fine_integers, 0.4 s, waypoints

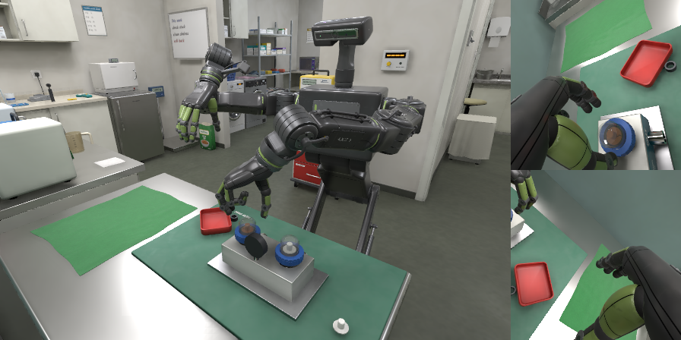R 493 -256 1079, 0 0 -100, 100 0 0, 96, tips 15 -12 123, 21 106 124, 4 106 125, -13 107 122, -28 104 102. L 631 -28 966, 0 1 -100, -24 97 1, 63, tips 15 -8 124, 23 -86 125, 6 -86 125, -10 -40 66, -22 -39 60. Camera 1070 269 1289, -78 -48 -39, -52 85 -2
49268,-25619,107886,-22202,-22196,12,9600,1492,-1201,12307,2112,10562,12425,394,10631,12533,-1256,10666,12164,-2815,10434,10224,63090,-2756,96634,-3835,31176,129,6335,1513,-775,12435,2341,-8588,12540,604,-8631,12516,-972,-4013,6614,-2155,-3888,5969

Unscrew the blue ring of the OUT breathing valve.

49299,-25598,107875,-22214,-22205,20,9600,1492,-1201,12307,2112,10562,12425,393,10631,12533,-1256,10666,12164,-2816,10434,10224,63293,-2605,91515,-3842,31230,-5,6297,1511,-802,12437,2344,-8556,12541,681,-8641,12516,-973,-4018,6623,-2156,-3962,5928
